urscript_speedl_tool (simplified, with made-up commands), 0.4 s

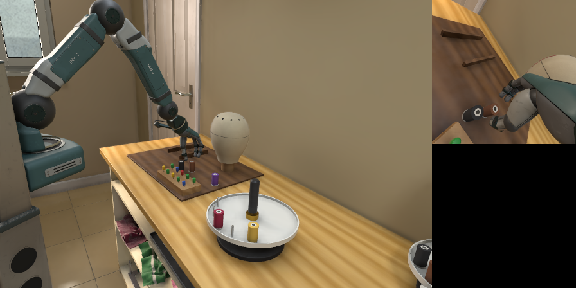R -88 430 1125, 9 99 -9, 67 1 74, 46, tips 15 16 124, 24 78 126, 6 78 125. Camera 1308, 1 32 95, 100 -3 0

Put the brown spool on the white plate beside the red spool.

speedl(in_tool([0.006, 0.001, 0.063, 0.00, 0.00, 0.00]), a=5)
rq_move(163)
set_thumb([0.000, 0.015, 0.000])
set_index([0.000, -0.017, 0.000])
set_middle([0.003, -0.014, 0.000])
